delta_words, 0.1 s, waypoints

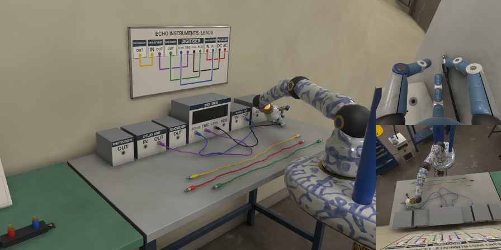R 537 547 1701, 64 56 53, -42 83 -37, 34, tips 0 -25 146, 22 13 146, -22 12 146. Base. Camera 1435, 1 33 95, 100 -2 0

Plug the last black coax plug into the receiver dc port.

R down 8 tipaway 0 open 1t500501500i500500500m501500500 B500500500
